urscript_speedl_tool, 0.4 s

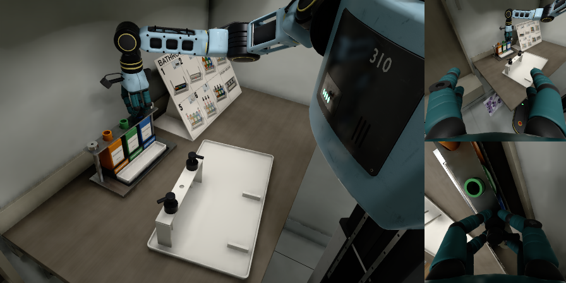R -202 490 748, 1 100 0, -60 0 80, 8, tips 19 -12 130, 19 12 130, -19 9 129, -19 -9 130. L 8 269 38, -43 37 82, 90 8 44, 112, tips 19 66 131, 19 -66 131, -19 -66 131, -19 66 131. Base. Camera 1506, 3 63 78, 100 -5 0

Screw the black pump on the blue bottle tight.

speedl(in_tool([-0.001, 0.000, 0.000, 0.01, 0.00, 0.58]), a=5) # right
rq_move(226) # right
set_thumb([0.001, -0.033, 0.011]) # right
set_index([0.000, 0.055, 0.022]) # right
set_middle([0.000, 0.042, 0.016]) # right
set_ring([0.000, -0.046, 0.018]) # right
speedl(in_tool([0.000, 0.000, 0.000, 0.00, 0.00, 0.00]), a=5) # left
rq_move(0) # left
set_thumb([0.000, 0.000, 0.000]) # left
set_index([0.000, 0.000, 0.000]) # left
set_middle([0.000, 0.000, 0.000]) # left
set_ring([0.000, 0.000, 0.000]) # left
set_base([0.000, 0.000, 0.000])
